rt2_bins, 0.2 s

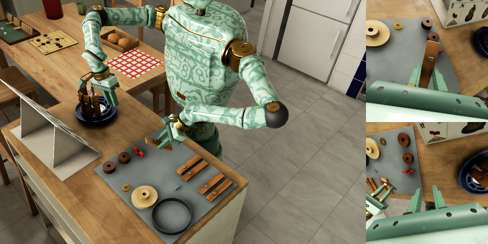R 493 -54 207, -10 22 -97, 14 -96 -24, 27. L 434 173 102, 46 -40 -79, -51 -85 14, 27. Base. Camera 1035 870 1033, -54 -52 -66, -71 70 4

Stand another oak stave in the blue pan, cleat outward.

0 129 155 132 137 128 149 186 135 119 137 119 107 112 255 128 128 128
